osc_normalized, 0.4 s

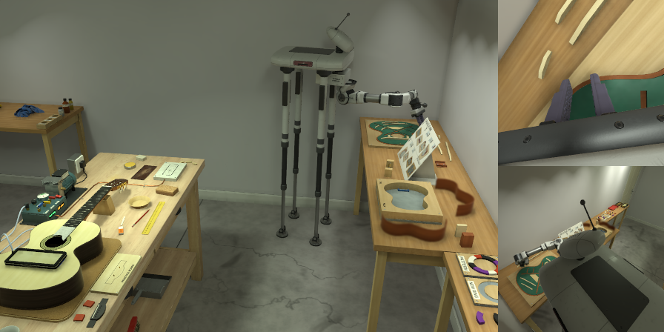R 763 225 70, 43 -10 -90, -41 -91 -9, 27. Base. Camera 846 -3214 1256, -35 83 -43, 92 38 -1

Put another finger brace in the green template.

[0.313, -0.095, 0.015, 0.030, -0.041, -0.440, 0.51, 0.000, 0.000, 0.000]
